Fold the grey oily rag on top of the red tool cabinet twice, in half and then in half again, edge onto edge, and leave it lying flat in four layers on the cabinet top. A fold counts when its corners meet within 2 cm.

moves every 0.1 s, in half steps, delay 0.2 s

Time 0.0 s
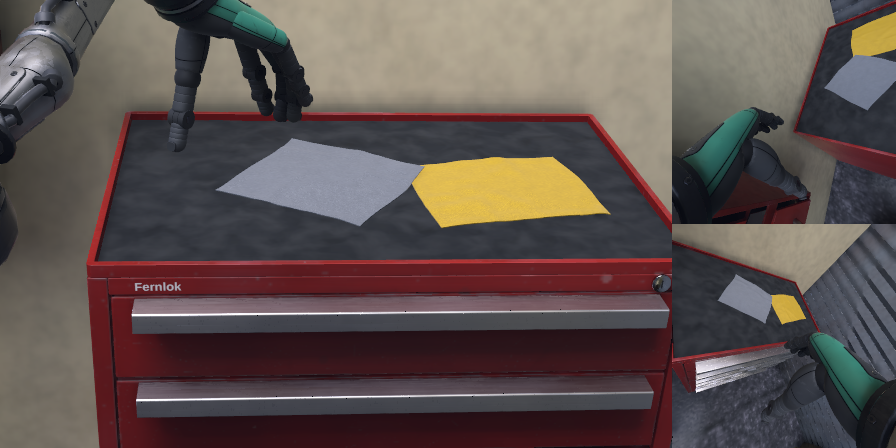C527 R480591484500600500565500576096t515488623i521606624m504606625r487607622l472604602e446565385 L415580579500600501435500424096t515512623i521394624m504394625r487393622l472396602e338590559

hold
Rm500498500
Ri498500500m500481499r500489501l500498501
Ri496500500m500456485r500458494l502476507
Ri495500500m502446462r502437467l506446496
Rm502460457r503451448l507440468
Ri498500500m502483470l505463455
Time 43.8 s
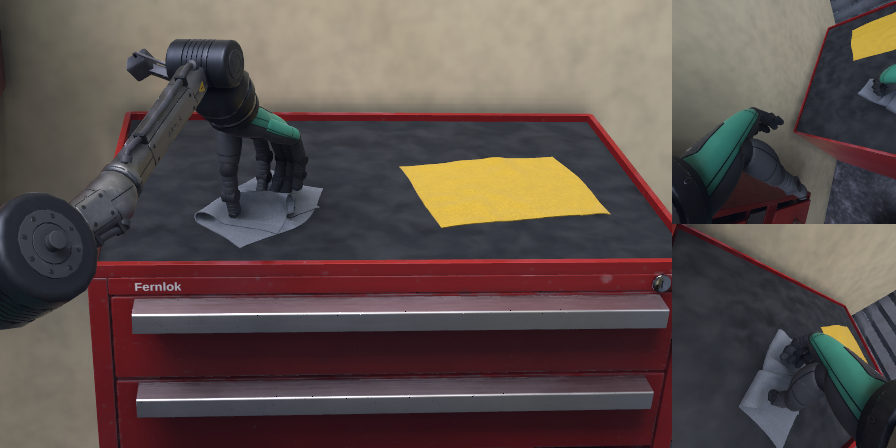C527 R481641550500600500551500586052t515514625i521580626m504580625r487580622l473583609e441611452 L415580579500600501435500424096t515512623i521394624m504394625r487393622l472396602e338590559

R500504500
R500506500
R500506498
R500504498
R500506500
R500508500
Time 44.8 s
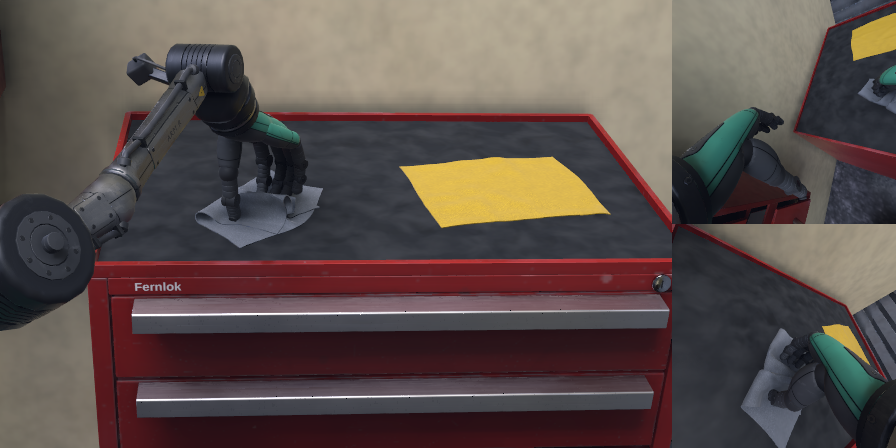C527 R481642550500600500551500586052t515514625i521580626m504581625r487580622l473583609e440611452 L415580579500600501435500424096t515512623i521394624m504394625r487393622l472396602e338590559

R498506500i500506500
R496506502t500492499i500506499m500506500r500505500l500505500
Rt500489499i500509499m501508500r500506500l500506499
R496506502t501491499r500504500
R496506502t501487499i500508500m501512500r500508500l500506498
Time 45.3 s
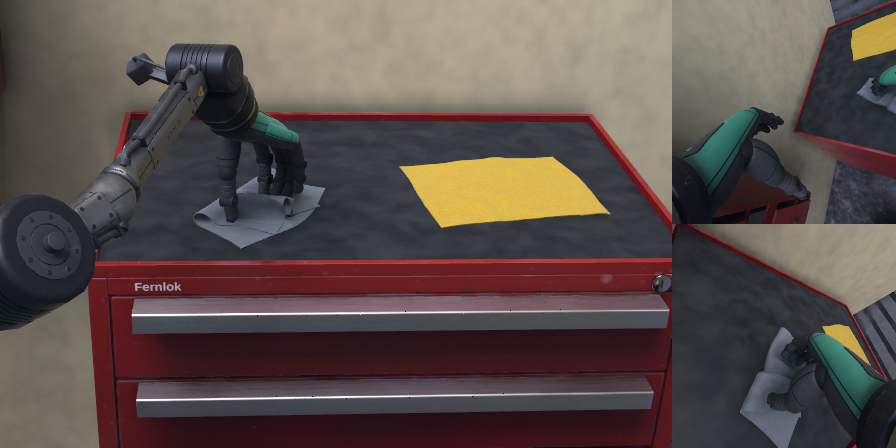C527 R481642550500600500551500586063t514508624i521586625m504586625r487586622l472587609e440611452 L415580579500600501435500424096t515512623i521394624m504394625r487393622l472396602e338590559

R496506502t501493500i500501500m500508500r500504500l501501500
R496506502t501490500i500505501m500512500r500508500l501504499
R496508502i500503500m500508500r500505500l500505498
Rt501490498i500505501m500513500r500509500l499509496
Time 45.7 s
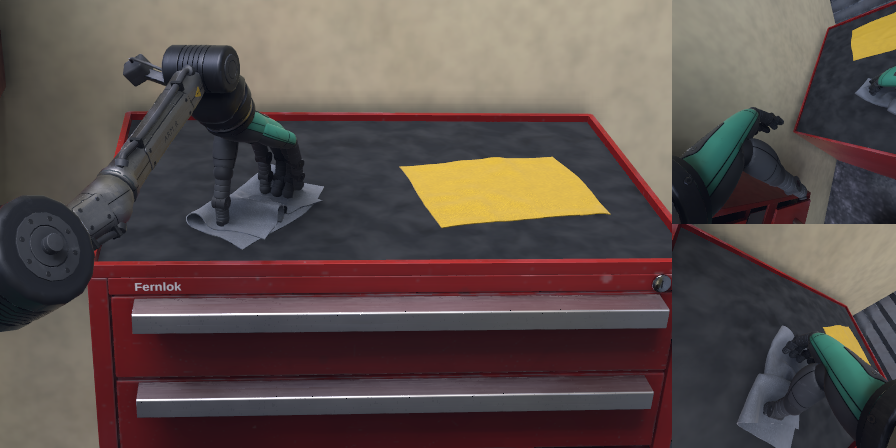C527 R480642551500600500551500586083t515496623i521594625m505595625r487593622l472593608e440612452 L415580579500600501435500424096t515512623i521394624m504394625r487393622l472396602e338590559

R496508500t501494499i500505500m500508500r500505500l499506497
R496510500t501491497i500510498m500512499r500508499l499508496
R496512502t500496498m500507499r500505500l500504498
Rt500491496i500511495m499511496r500509497l500506496
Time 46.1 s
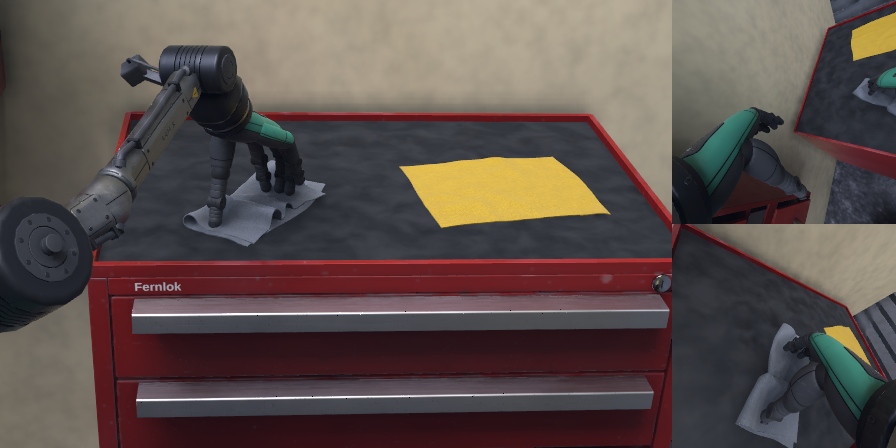C527 R480643551501600501551499586096t516486622i521602625m504607625r487602622l472601604e440612452 L415579579500600501435500424096t515512623i521394624m504394625r487393622l472396602e338590559

R496512502i501511494l500505497
R496512502t500488493i501515490m500512492r500508495l500510493
R496512502t500497497i501509494m500502497r500502498l500504497
R496510500t500495495i501509491m500501497r500506496l500507495
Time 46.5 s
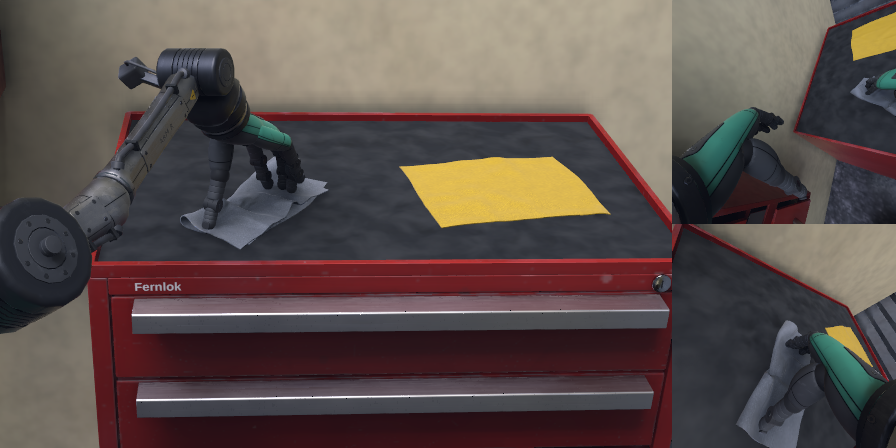C527 R479644552500600500551499586096t515477619i521612622m504619621r487612619l472607601e439612452 L415580579500600501435500424096t515512623i521394624m504394625r487393622l472396602e338590559

R498508500t498492494i500507493m500502496r500509494l500507494
R498506500t500492494i500504497m501503496r500509494
Rt501495495i499500500
Rt501502501i499500500m500498501r500497502l500499500
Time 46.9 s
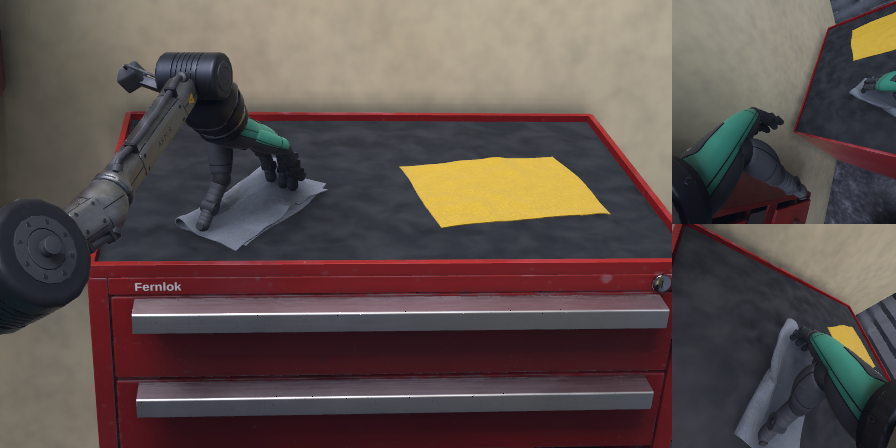C527 R478645552500600500551500586096t514468612i522624611m503623615r487621613l472615594e439613453 L415580579500600501435500424096t515512623i521394624m504394625r487393622l472396602e338590559

R500500500t500508505i500499500m500496502l500498502
R500496500t500509506m500495503
R500476498i500499501
R502452496
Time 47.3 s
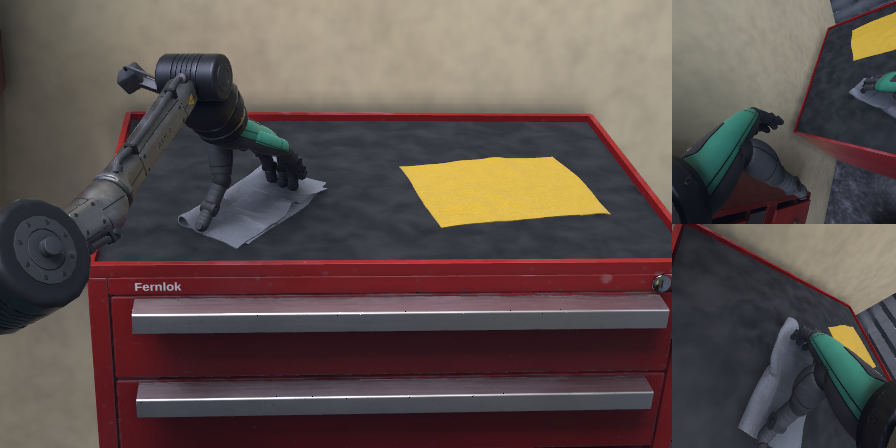C527 R478645552500600500551500586096t515470612i521623612m504623614r487620614l472616593e439613453 L415580579500600501435500424096t515512623i521394624m504394625r487393622l472396602e338590559

R519436485502502502500t500503502i500498501m500498501r500498501l500499501
R538436470504500506500t500499500i500499501m500499502r500497502l500497502
R561454452506500508500t500503502i500494505m500494505r500492505l500492506
R574470442505500510500t500510505i500491507m500489507r500489507l500489508
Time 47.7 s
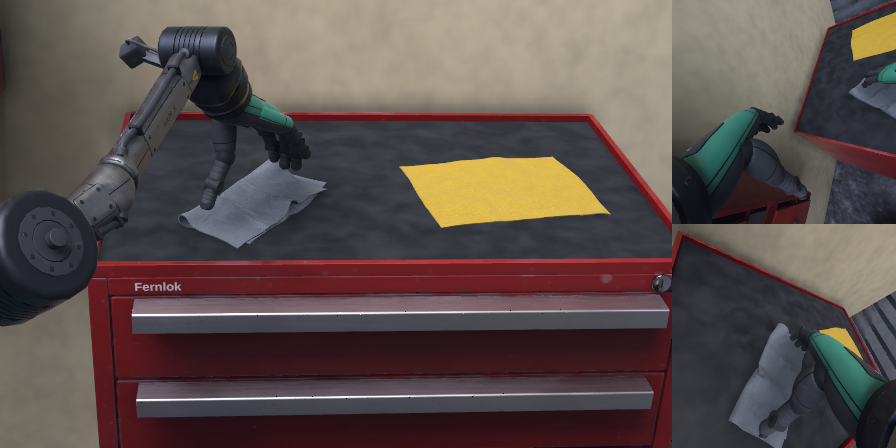C527 R481636550499600501551500586096t515476616i521622613m504619617r487618615l472615595e441611453 L415580580500600501435500424096t515512623i521394624m504394625r487393622l472396602e338590559

R578482441505500512500t500511506i500489507m500488506r500488505l500490507
R569484446505500512500t500508505i500488507m500488504r500488502l500491506
R555488457506500508500t500505503i500489506m500489502r500489500l501492504
R538492470504500506500t500506503i500489504m500490501r500487500l501492504
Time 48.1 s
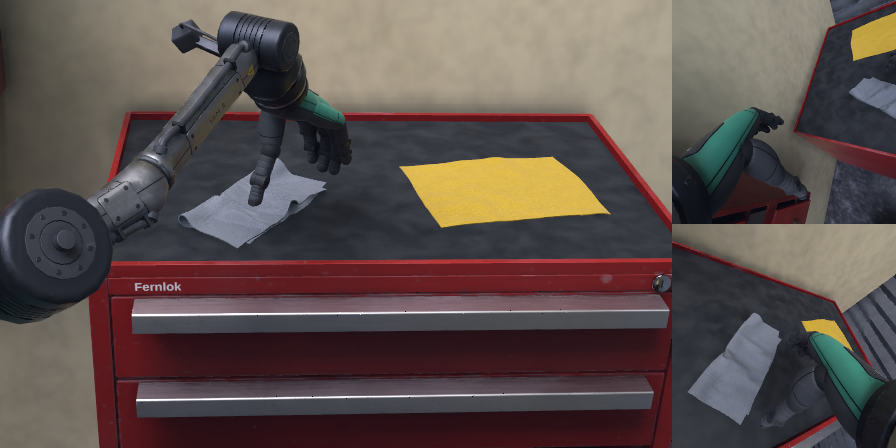C527 R494630539492600505551500586096t515484621i521612620m504607624r487605621l472603603e445607447 L416580579500600501435500424096t515512623i521394624m504394625r487393622l472396602e338590559

R521496483t500511502i500489502m500488500r500487500l500493503
Rt500513501i500490500m500488500r500487500l500493503
Rt500512501i500489500m500488500r500489500l500491502
Rt500507499i500489500m500489500r500495500
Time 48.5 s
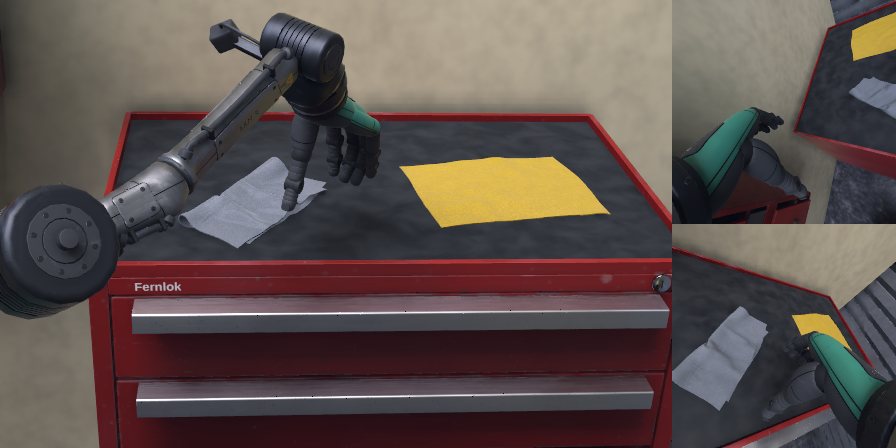C527 R501628534488599507551500586086t515493624i521597626m504593625r487589621l472593608e448605445 L415580579500600501435500424096t515512623i521394624m504394625r487393622l472396602e338590559

Rt500506499i500489500m500495500r500497500l500496500
Rt500509500i500496500m500496500l500497500
Rt500510500i500496500
Rt500501500i500498500l500498500
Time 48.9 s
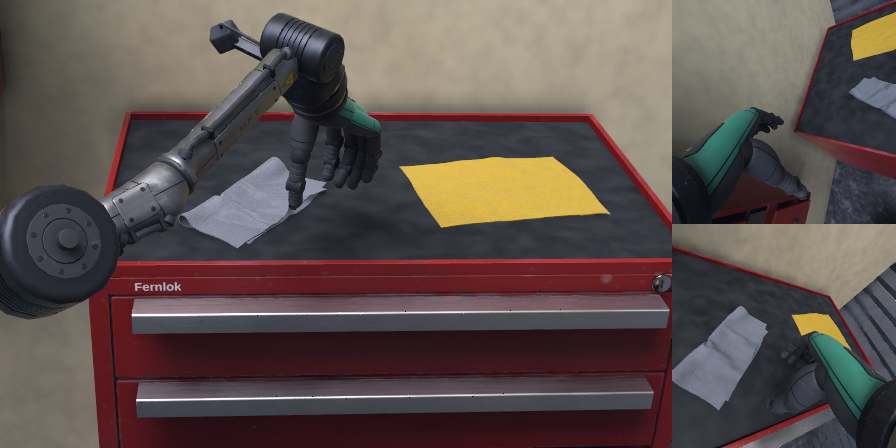C527 R501629534488599507551500586062t515505625i521583626m504581625r487581621l472584609e448605445 L415580579500600501435500424096t515512623i521394624m504394625r487393622l472396602e338590559

Rt500504500i500494500m500497500
R498500502i500497500r500497500l500498500
R491502515498504496500t500509500i500495500m500495500r500495500l500497500
R482504533496506494500t500504500i500494500m500495500r500495500l500497500
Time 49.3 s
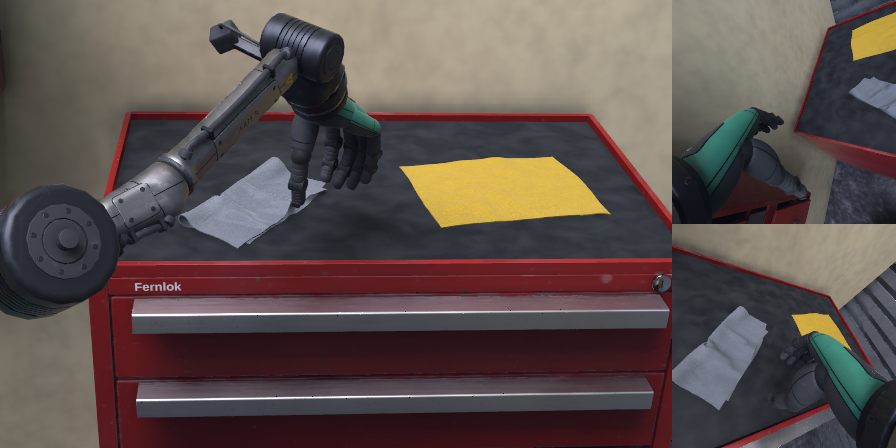C527 R501629534488599507551500586051t515512625i521579626m504578625r487580621l472582610e448605445 L415580579500600501435500424096t515512623i521394624m504394625r487393622l472396602e338590559

R473506544496508492500t500504500r500495500l500497500
R473506546496508492500i500498500m500499500l500496500
R473508544494508492500t500508498i500497499m500498499
R475508545494506492500t500501500i500499500m500499500
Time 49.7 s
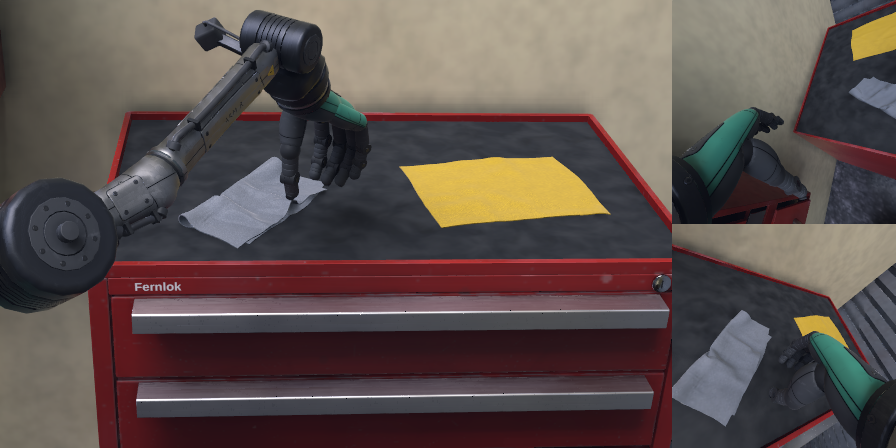C527 R498630539491599505554500584040t515518625i521573626m504573625r487575621l472578610e446605448 L416580579500600501435500424096t515512623i521394624m504394625r487393622l472396602e338590559

R475512543494506492500t500501500
R476516541494508492500i500501500
R480528531496506494500
R489538521
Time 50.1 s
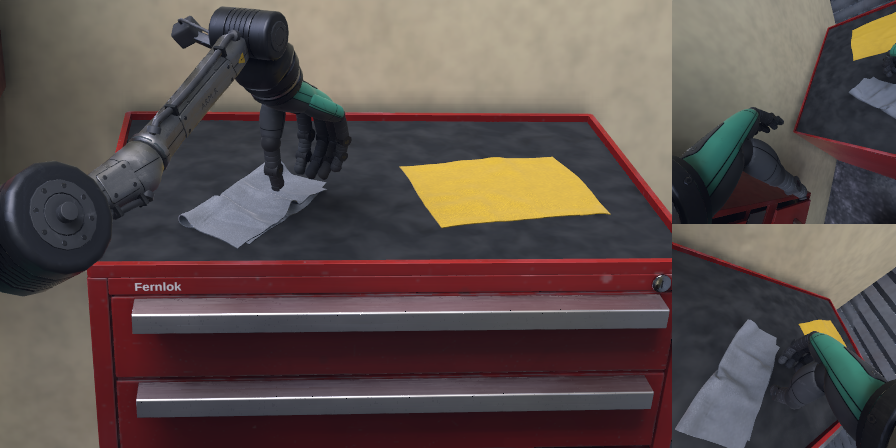C527 R493632549498600501558500581036t515521624i521572626m504572625r487573621l472575610e444605455 L416580579500600501435500424096t515512623i521394624m504394625r487393622l472396602e338590559

R496542508
R500538502
R500524498
hold
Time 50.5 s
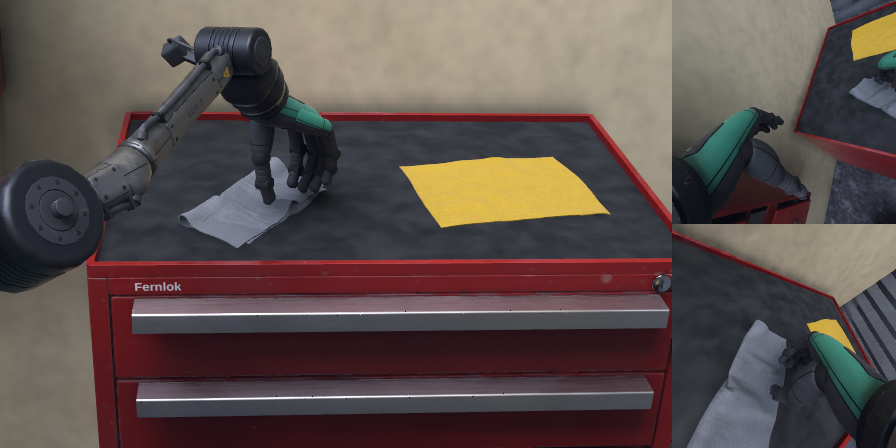C527 R491639553500600500560500580036t515521624i521572625m504572625r487573621l472575610e441606458 L415580580500600501435500424096t515512623i521394624m504394625r487393622l472396602e338590559

R498500500
hold
hold
Rt500505500i500496500m500495500r500496500l500496500
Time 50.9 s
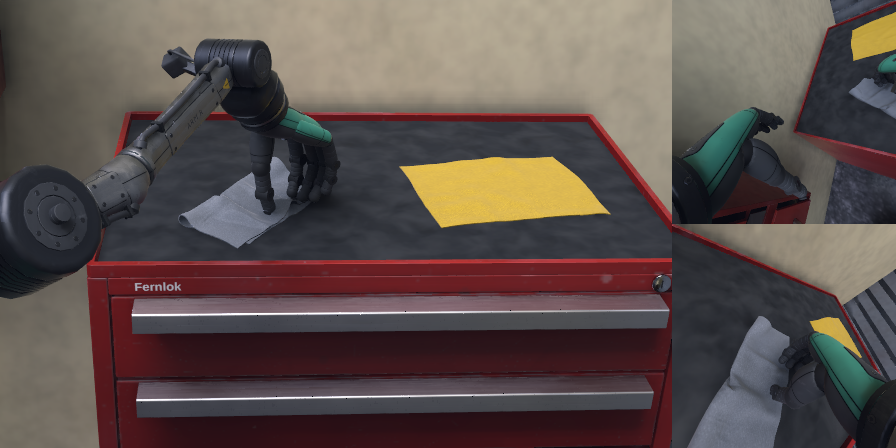C527 R491642553500600500560500580036t515521624i521572625m504572625r487573621l472575610e441607458 L415580579500600501435500424096t515512623i521394624m504394625r487393622l472396602e338590559

hold
Rt500505500i500496500m500495500r500496500l500496500
Rt500505500i500496500m500495500r500496500l500495500
Rt500504500i500496500m500495500r500496500l500495500
Rt500504500i500496500m500495500r500496500l500495500
